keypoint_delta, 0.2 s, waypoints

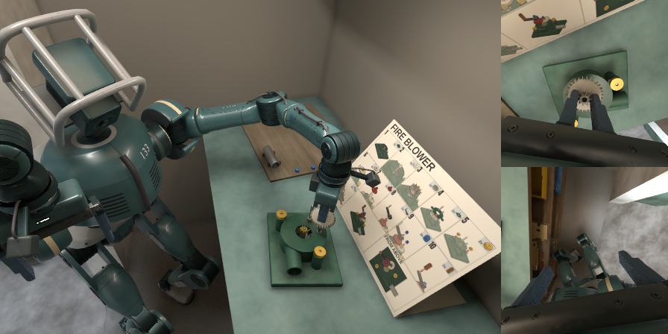R -290 430 273, 0 100 0, -81 0 -59, 110. L 186 586 484, 0 100 0, -40 0 -92, 21. Base. Camera 733, 0 67 75, 100 -1 0

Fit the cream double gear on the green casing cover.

R500500500 L500512500509500519491500481
